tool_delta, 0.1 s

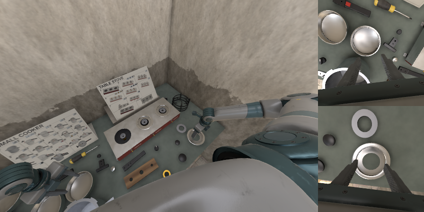R 299 785 352, 0 100 1, 78 0 62, 80. L -445 656 28, 0 100 0, 37 0 93, 62. Base. Camera 854, 0 78 62, 100 0 0

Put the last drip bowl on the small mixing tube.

R492502515500500500500 L500500500
